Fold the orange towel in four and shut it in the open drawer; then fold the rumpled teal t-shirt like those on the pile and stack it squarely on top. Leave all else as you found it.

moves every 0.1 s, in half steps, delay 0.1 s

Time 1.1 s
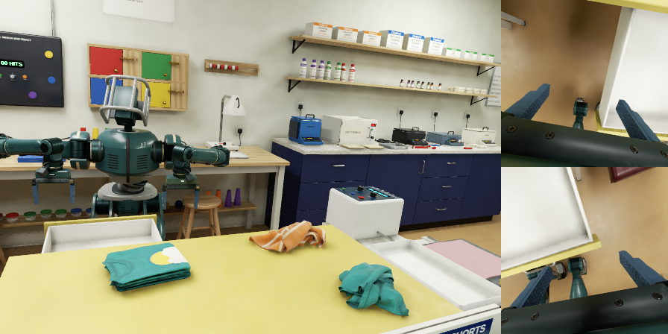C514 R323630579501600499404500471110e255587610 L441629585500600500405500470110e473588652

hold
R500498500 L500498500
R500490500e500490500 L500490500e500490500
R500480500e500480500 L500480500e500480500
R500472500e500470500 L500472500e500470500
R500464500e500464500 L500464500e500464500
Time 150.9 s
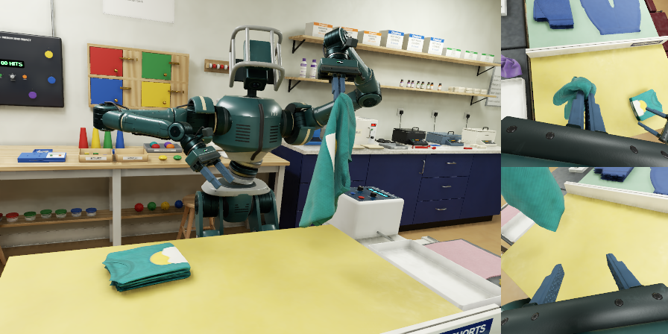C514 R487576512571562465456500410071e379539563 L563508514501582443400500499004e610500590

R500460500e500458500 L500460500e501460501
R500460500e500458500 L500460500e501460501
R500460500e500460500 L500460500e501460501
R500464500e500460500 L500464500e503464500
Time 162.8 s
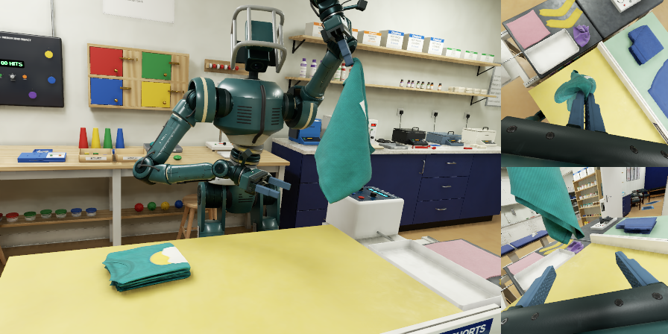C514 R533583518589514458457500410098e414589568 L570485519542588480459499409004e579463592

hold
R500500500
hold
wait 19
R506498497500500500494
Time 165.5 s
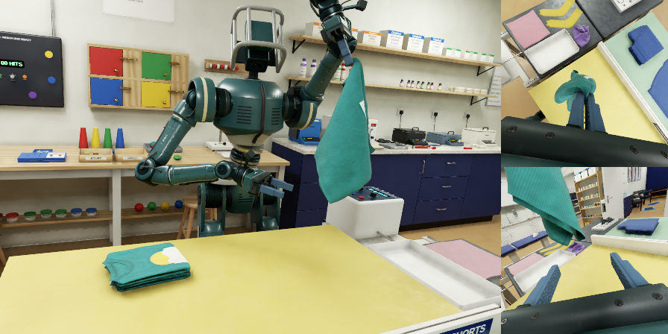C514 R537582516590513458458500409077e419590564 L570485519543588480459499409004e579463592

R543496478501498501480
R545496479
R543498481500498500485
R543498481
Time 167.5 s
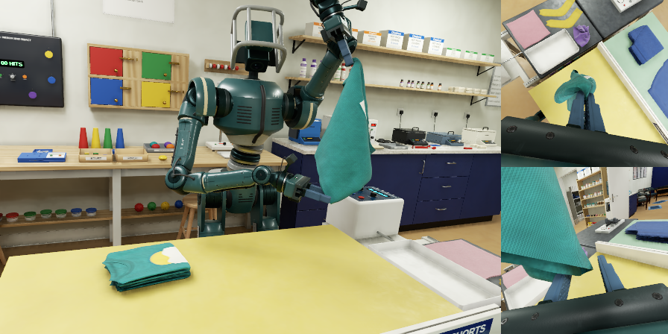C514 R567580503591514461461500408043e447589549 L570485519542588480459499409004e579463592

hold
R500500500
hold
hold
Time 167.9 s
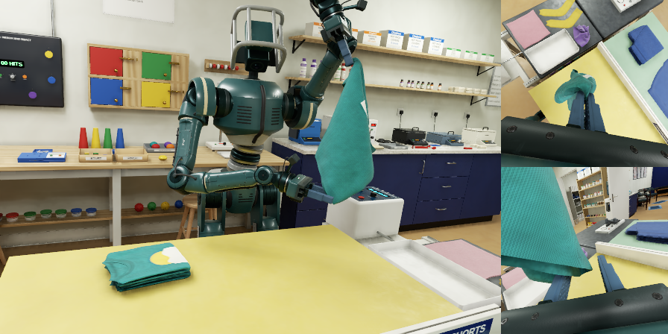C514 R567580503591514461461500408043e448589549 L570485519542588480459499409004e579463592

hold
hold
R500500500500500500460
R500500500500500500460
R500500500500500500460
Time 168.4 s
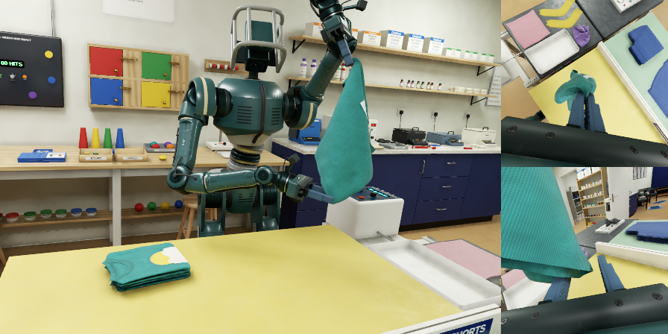C514 R567580503591514461461500408037e448589549 L570485519542588480459499409004e579463592

R500500500500500500468
hold
hold
hold
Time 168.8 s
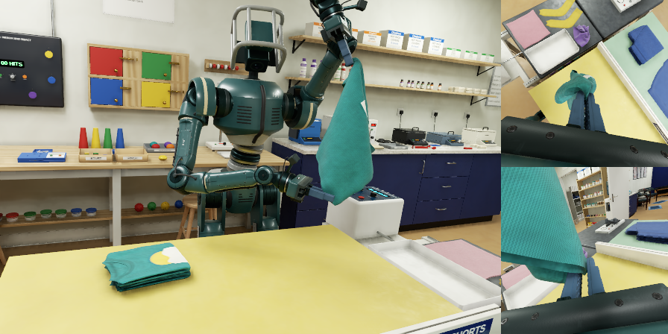C514 R568580503591514461461500408003e448589549 L570485519542588480459499409004e579463592

hold
hold
hold
hold
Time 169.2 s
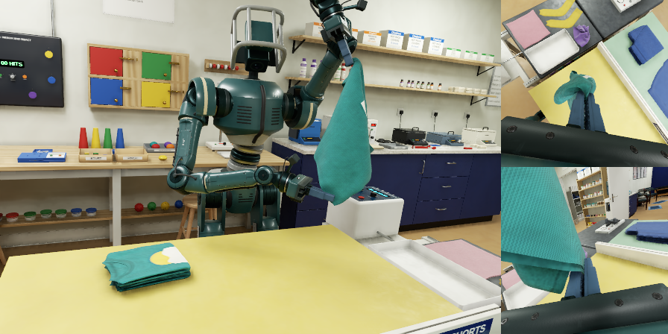C514 R567580503591514461461500408003e448589549 L570485519542588480459499409004e579463592

hold
hold
hold
hold
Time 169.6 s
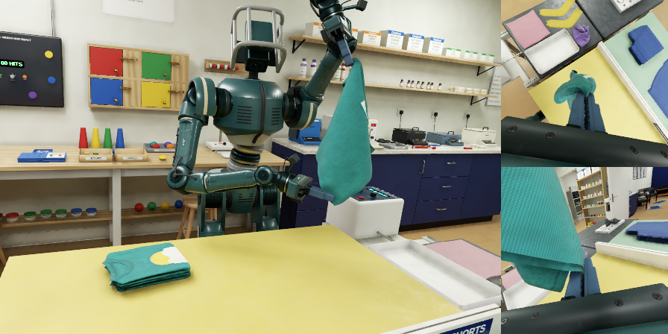C514 R568580503591514461461500408003e448589549 L570485519542588480459499409004e579463592

hold
hold
hold
hold
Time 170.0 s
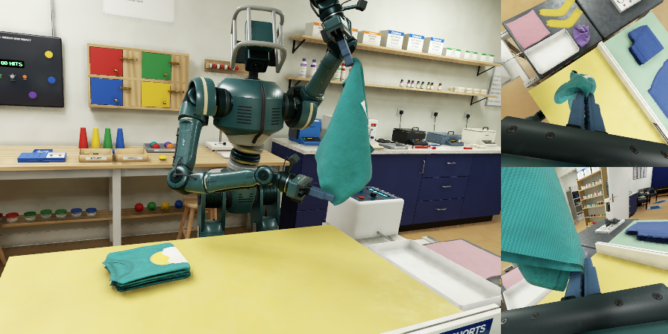C514 R568580503591514461461500408003e448589549 L570485519542588480459499409004e579463592

hold
hold
hold
hold
hold
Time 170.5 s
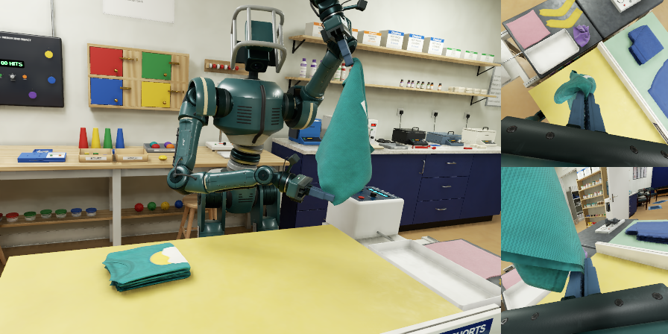C514 R568580503591514461461500408003e448589549 L570485519542588480459499409004e579463592

hold
R490498499501500501500 L504502504500502500500
R476494499503500506500 L509504508500508500500
R459486497506500511500 L516508512500514500500
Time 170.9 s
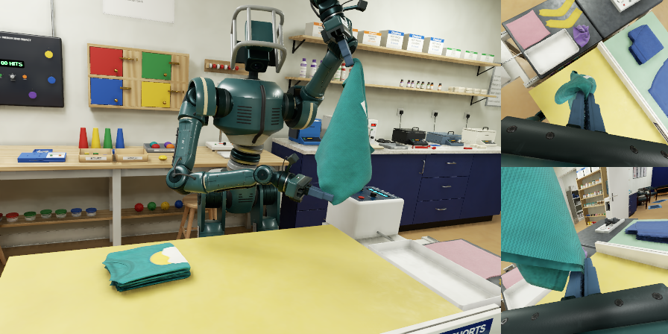C514 R565580503591516461460500408003e446588548 L571486520542588479456499410004e581463593

R445480497507502515500e447468466 L522514518500520500500e542498532
R435476496507502518500 L525518521500524500500e548500537
R433474497509500520500 L525520521500526500500
R436472497509500520500e442440459 L523524519501526499500
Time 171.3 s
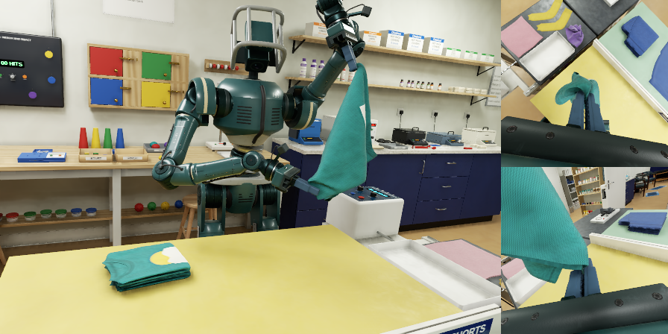C514 R552575502587530461459501409003e434580541 L575489524538588472441499419004e592463601

R439470497509502520500e447434460 L522528518501526499500
R443468498509502520500e457440467 L519530518501526501500
R446466501509502520500 L517530519501526501500
R451464503509502520500 L516532518500526500500
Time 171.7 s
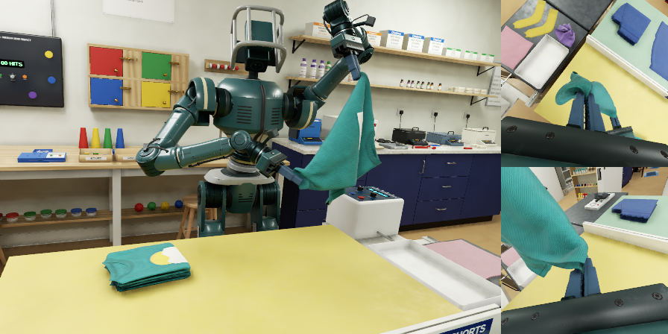C514 R539568502581545463458501409003e424567534 L580496528532588466427500432004e602467607

R455462504507502518500 L515532517500526500500
R458460504507502518500 L513536515501526499500
R459456505509502517500 L512538517501526499500
R462452505509504514500 L510540515500526500500
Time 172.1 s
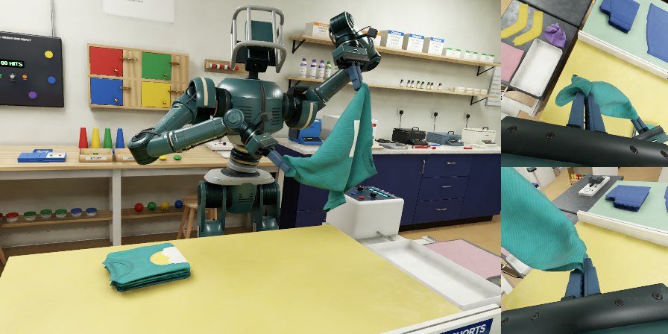C514 R529559503574557464456501410003e420557529 L583504531525588460415501448004e612473613

R463450506507504515500 L510544515501526501500
R465448508507504515500 L510548515501526501500
R466446506507504515500 L509550514500526500500e532532528
R468444508507506515500 L507554515500526500500
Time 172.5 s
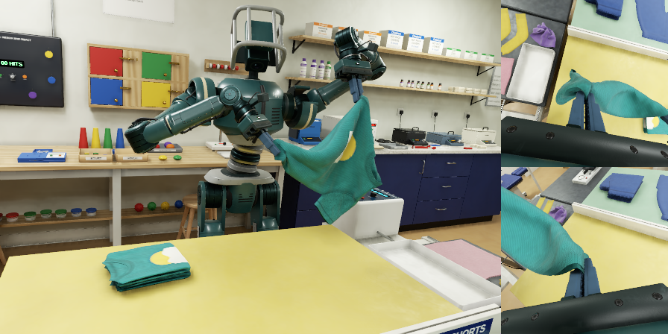C514 R522547504566567466454500411003e420548525 L585514535516588456406500466004e620481618

R469442509509506514500 L506556514500526500500
R472438509509504514500 L506560514500526500500
R475436509507504515500 L505562513500524500500
R476436510507504515500 L503562511500524500500
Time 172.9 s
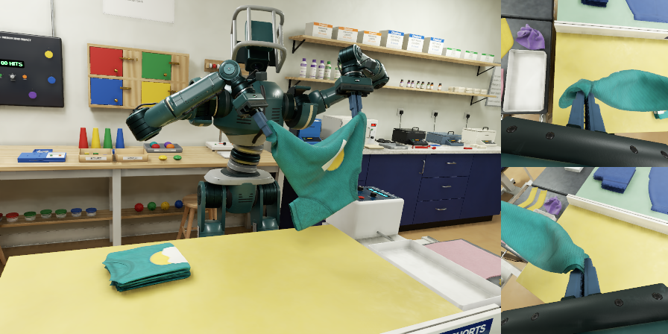C514 R515534507557576468450501413003e423537521 L586527538507588454401500484004e626490623

R480438512507504513500 L503558511500524500500
R487452510504504510500 L500544508500518500500e513522518
R492470506504502507500 L500528506500510500500
R496488502e501484499 L500512503
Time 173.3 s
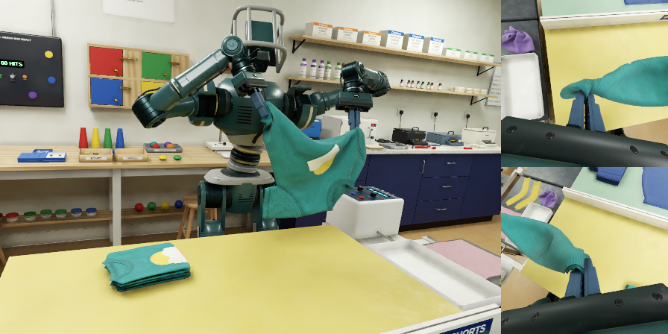C514 R512524509550581470449500414003e427529519 L586537539501588453400500497004e629495626

L499504501
R500500500 L499498499500502500500
R500498500 L500498500
hold
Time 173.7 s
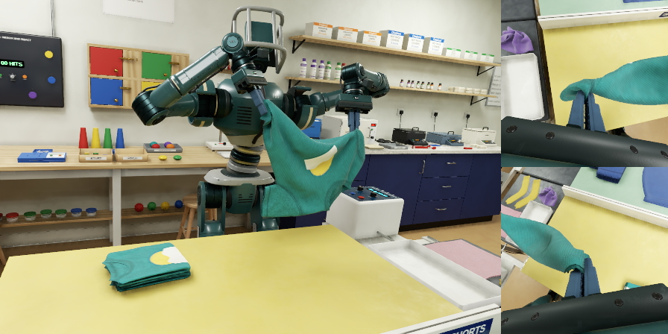C514 R512523509550582471449501414003e427527519 L586537540501588453400500499004e629496626

hold
hold
hold
hold
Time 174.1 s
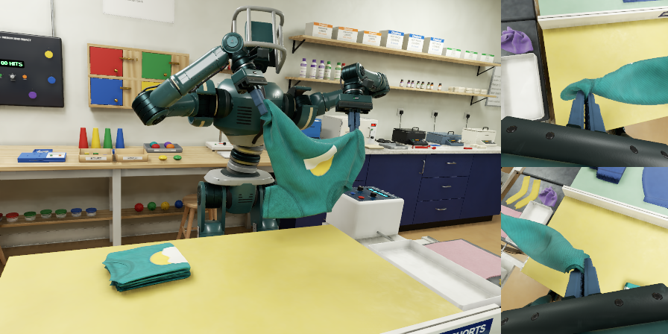C514 R512523509550582471449501414003e427527519 L586538540501588453400500499004e629496626

hold
hold
hold
hold
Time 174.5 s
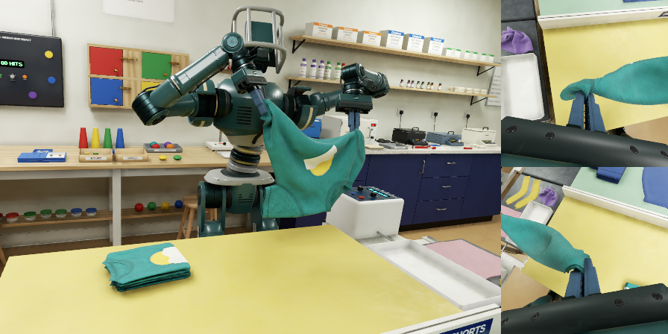C514 R512523509550582471449501414003e427527519 L586538540501588453400500499004e629496626

hold
hold
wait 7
R504490501 L494506497
R510478501e507472498 L486516495499502499500
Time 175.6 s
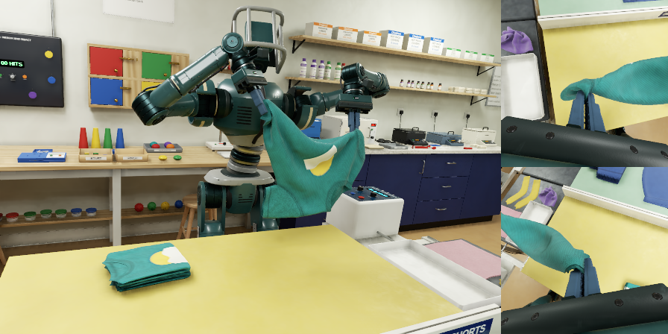C514 R512523509550582471449501414003e427527519 L586538540501588453400500499004e629496626

R518462501e514454497 L474528492497506500500
R526448502500502500500e521438498 L464538488493508502500
R531438505e528432499 L460544487493508502500
R533432504 L457546487492508500500
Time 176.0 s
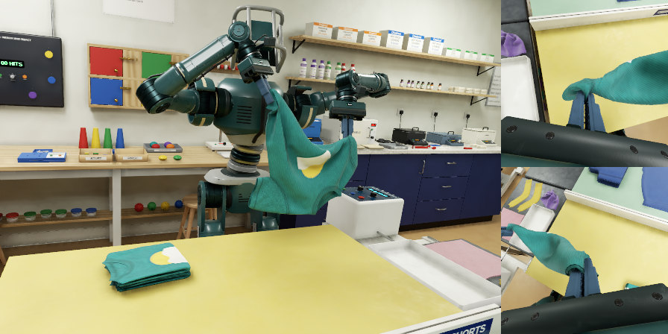C514 R517512509549582471448501415003e432514518 L579546537498587450400500503004e629496621

R531432502e540444502 L456544485492508500500
R531436502499500501500e533436509 L456546485493510502500
R531436502e533438512 L457544487493508502500
R530440504 L462540488494508500500
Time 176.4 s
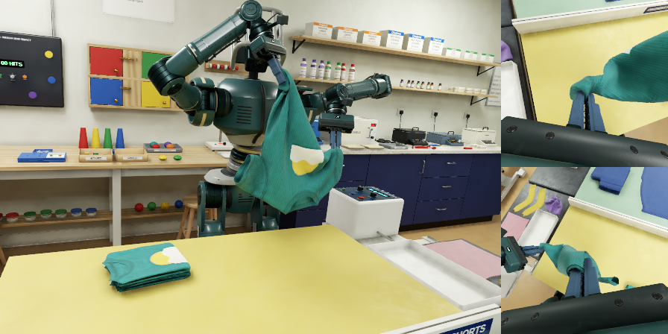C514 R524497510548582470448500415003e440501520 L569556534495584445400500509004e628497613

R521456504 L472530492494506500500
R513472501e510474510 L480520495
R506486500 L491510497499502501500
L497502500500502500500
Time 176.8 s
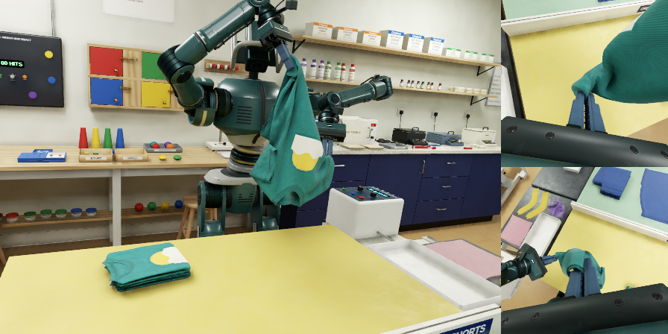C514 R527490510549582470448500415003e444495522 L564560533493582443401500512004e626499609

R500500500499500499500
R500500500
hold
hold
